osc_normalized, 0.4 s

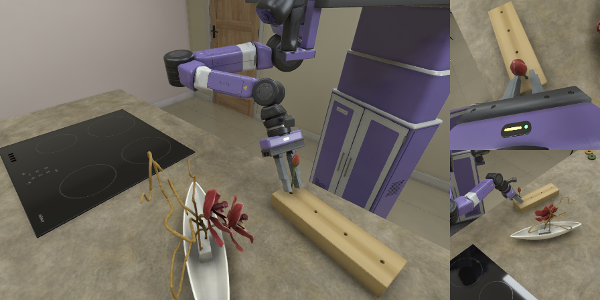R 490 404 71, -6 57 -82, 99 11 0, 24. Camera 820 791 510, -27 -78 -56, -94 33 -1

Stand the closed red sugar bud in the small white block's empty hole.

[0.002, -0.002, 0.015, 0.000, 0.000, 0.000, 1.00]
